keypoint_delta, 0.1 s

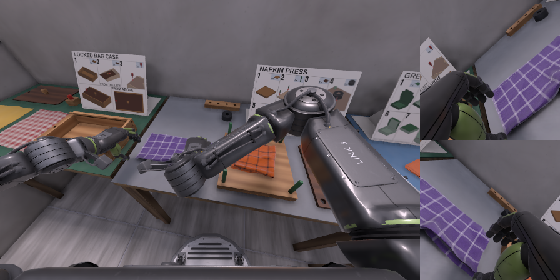R -50 411 290, 3 96 28, 7 -28 96, 59, tips 15 10 125, 21 84 126, 4 84 125, -12 84 122, -27 86 109. L -292 412 330, 7 96 28, -28 29 -92, 60, tips 15 -10 124, 21 -84 126, 4 -84 125, -13 -84 122, -28 -86 109. Base. Head 0 48. Camera 502, 0 74 67, 100 0 0

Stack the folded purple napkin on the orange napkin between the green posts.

R511478521507500477476510488t500499500i500500500m500501500r500500500l500500500 L497478523487500481518510480t500501500i500500500m500499500r500500500l500499500 B500500500
